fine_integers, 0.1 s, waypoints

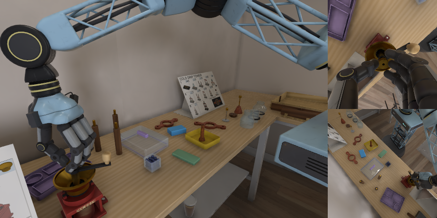R 463 682 192, -7 -9 -99, -63 -77 12, 22, tips 0 -20 175, 30 15 176, 0 25 179, -30 15 176. Camera 0 687 467, 79 -51 -34, -54 -84 -1
46330,68215,19176,28516,-10236,-603,2182,0,-2032,17471,3035,1466,17598,0,2480,17851,-3034,1506,17575

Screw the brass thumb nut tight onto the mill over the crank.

46235,67935,19160,24780,-17651,-1079,782,0,-1347,17174,3034,1456,17603,0,788,17253,-3034,1496,17580
